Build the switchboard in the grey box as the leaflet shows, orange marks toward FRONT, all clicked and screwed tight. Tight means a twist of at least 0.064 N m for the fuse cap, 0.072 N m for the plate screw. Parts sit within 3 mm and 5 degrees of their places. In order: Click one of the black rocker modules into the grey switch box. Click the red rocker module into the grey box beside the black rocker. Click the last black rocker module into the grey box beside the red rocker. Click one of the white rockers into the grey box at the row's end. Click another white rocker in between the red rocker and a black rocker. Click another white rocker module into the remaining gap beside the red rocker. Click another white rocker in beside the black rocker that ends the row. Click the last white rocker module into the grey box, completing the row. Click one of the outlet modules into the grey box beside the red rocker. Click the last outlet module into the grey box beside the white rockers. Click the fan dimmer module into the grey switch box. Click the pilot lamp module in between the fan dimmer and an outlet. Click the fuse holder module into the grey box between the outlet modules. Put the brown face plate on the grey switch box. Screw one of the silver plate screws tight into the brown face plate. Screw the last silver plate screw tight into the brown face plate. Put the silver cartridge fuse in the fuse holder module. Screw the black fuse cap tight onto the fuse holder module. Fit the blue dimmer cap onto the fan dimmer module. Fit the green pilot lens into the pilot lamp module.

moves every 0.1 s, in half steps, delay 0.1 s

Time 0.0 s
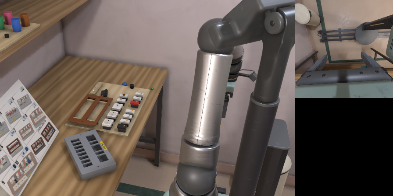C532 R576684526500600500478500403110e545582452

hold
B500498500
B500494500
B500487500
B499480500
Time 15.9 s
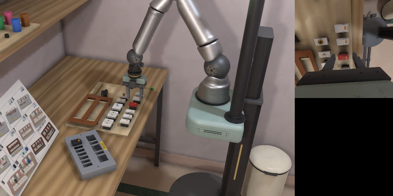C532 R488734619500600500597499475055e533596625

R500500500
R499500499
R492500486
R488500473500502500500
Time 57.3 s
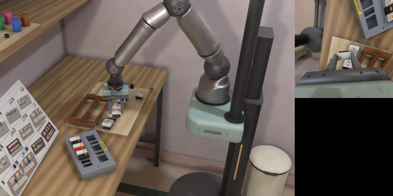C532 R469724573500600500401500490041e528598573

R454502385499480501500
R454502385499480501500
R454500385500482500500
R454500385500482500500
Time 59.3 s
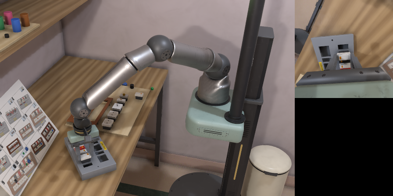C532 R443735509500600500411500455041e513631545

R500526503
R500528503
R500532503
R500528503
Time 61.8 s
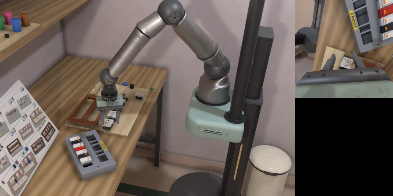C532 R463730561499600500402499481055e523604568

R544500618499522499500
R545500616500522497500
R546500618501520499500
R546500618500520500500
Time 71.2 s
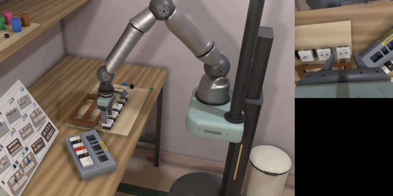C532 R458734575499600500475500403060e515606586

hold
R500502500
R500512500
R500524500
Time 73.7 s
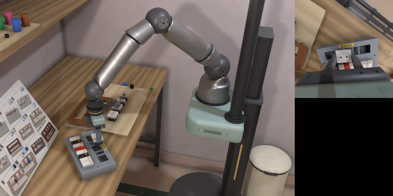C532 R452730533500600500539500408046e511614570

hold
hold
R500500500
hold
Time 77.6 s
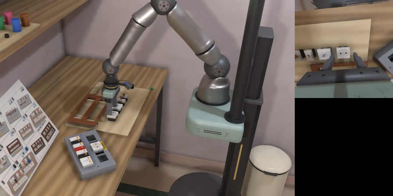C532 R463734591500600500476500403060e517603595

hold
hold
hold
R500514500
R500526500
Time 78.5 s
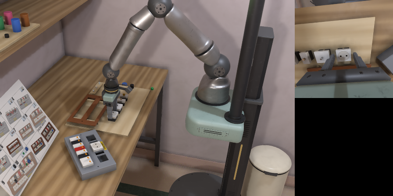C532 R463740592500600500476500403060e514606594

R500500500500500500460
R500500500500500500460
R500500500500500500490
R500498500500500500490
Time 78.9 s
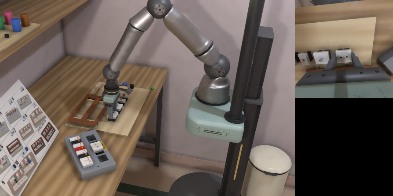C532 R463741592500600500476500403046e513607594

R500488500500500500490
R499474496
R499456479500490500500
R498446453500478500500
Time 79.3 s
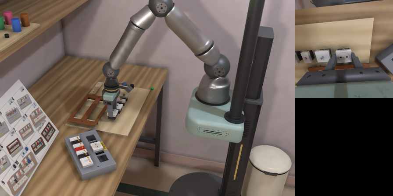C532 R463738592500600500476500403046e515605594

R496456419500472500500
R496472392500472500500
R496488378500470500500
R495496377500468500500
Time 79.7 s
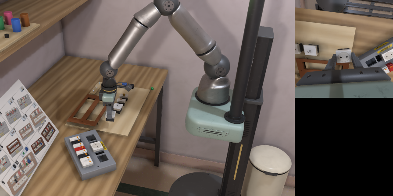C532 R462728571500600500497500400046e520601588

R494502375500468500500
R494500375500468500500
R496500375500470500500
R495502377499472501500
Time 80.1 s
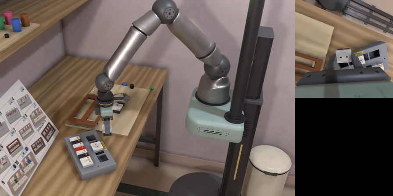C532 R461728544500600501522501402046e518605576

R495506379499476501500
R496510389500478500500
R498516418500480500500
R498518450499482499500
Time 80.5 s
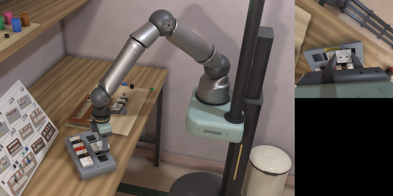C532 R460730519500600501540501408046e515613564

R498512477497490500500
hold
hold
hold
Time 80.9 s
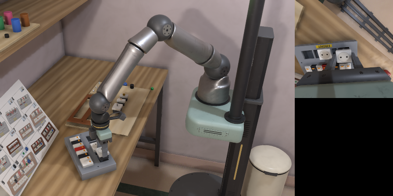C532 R459732514500600500545500411046e513617560

R500506500
R500510500501498501500
R500512500
R500512500
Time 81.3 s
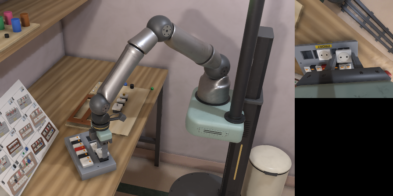C532 R459733514499600500546500411046e513617560

R500516500
R500518500
R500520500
R500522500
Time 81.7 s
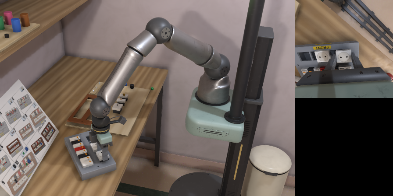C532 R459737514499600500546501411046e512619559

R500526500
R500526500
R499526501
hold
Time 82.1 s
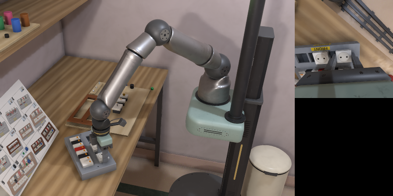C532 R459739514499600500546500411046e511621558

R499528501
hold
R499526501
R499516501
R499506501500500500510
R499504501500500500509
R500502500
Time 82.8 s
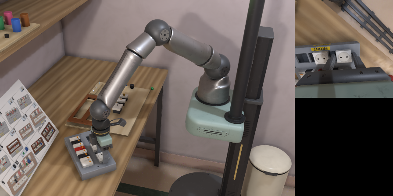C532 R459739514500600500546500411056e511621559

hold
R500496500
R500482500
R498466504500502500500
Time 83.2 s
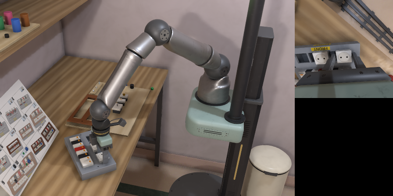C532 R459739514500600500546500411055e511621559

R502454528500510500500
R505454558500518500500
R508466591500522500500
R510482614500522497505
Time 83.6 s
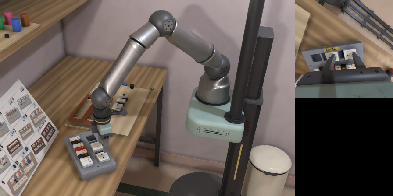C532 R460729523499600500537500407055e515613563

R509492625500524497500
R508498626500526500500
R509500625500528500500
R511500626500530500500
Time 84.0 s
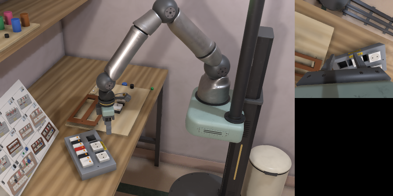C532 R462728551500600500519500402060e518605576

R509500625500530500500
R509500625501528499500
R509502625501526499500
R511502624500524500500
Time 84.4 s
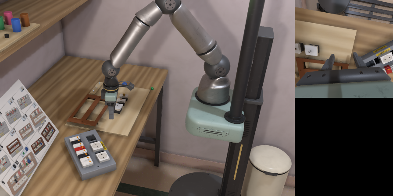C532 R464728579500600500497500400060e521600589

R511504621500522500500
R508508615500518500500
R507516584500516500500
R504520551501514499500
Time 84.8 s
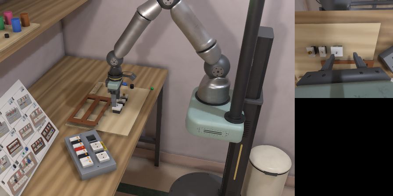C532 R466729604500600500481499402060e522599601

R500514524501510499500
hold
hold
hold
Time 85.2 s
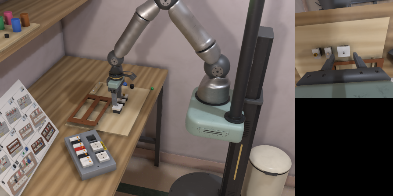C532 R467732609500600500475500403060e521600604

hold
R501512499
R501522499
R501528501
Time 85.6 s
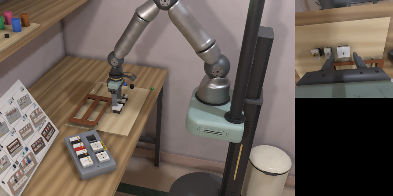C532 R467733609500600500475500403060e520601604

R501530501
R501528501
R501524499
R501514499
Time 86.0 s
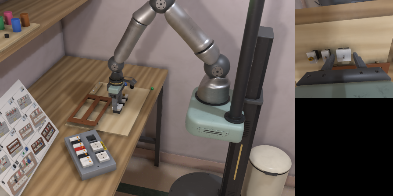C532 R467739609500600500475500403060e516604604

R500504500501498501460
R500500500501500501460
R500500500500500500460
R500500500500500500490
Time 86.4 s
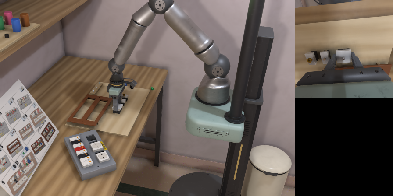C532 R467741609500600501476500403046e515605604

R500498500500500500490
R500488500500500500490
R497474497500498500500
R491456478500486500500
R483444453500474500500
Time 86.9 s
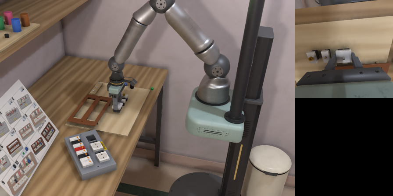C532 R467738609500600501476500403046e517604604

R471452421500468500500
R459472394500466500500
R452490381500464500500
R454498379500464500500
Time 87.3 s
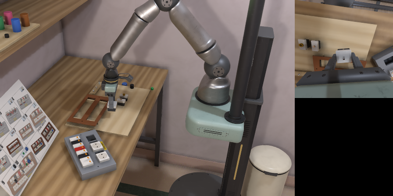C532 R461728592500600500499500400046e520601597

R454500379500464500500
R454500379500466500500
R454504382500470500500
R458510389499472501500
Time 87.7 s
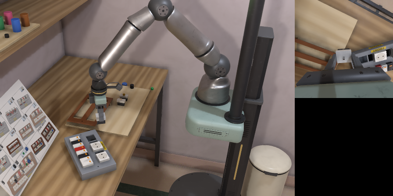C532 R450728565500600501526501403046e513607586

R469516420499476501500
R482520451499480501500
R490514477500488500500
R496504493500496500500
